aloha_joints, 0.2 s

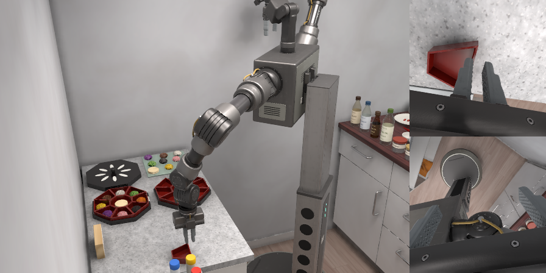R joints 8 144 55 128 -75 77 166, 230 -274 1538, 0 0 -100, 0 -100 0, 110. L joints 55 92 -114 99 -31 -6 -133, 192 632 921, 0 -1 -100, -72 -69 1, 15. Torso joints 939. Base. Camera -502 1705 1936, 45 -79 -42, -88 -48 -3
[0.954, 1.614, -1.983, 1.733, -0.548, -0.108, -2.327, 0.13, 0.146, 2.520, 0.961, 2.232, -1.315, 1.346, 2.905, 1.00, 0.939, 0.000, 0.000, 0.000]

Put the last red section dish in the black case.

[0.927, 1.630, -1.993, 1.671, -0.505, -0.054, -2.409, 0.13, 0.145, 2.520, 0.959, 2.232, -1.316, 1.345, 2.903, 1.00, 0.939, 0.000, 0.000, 0.000]
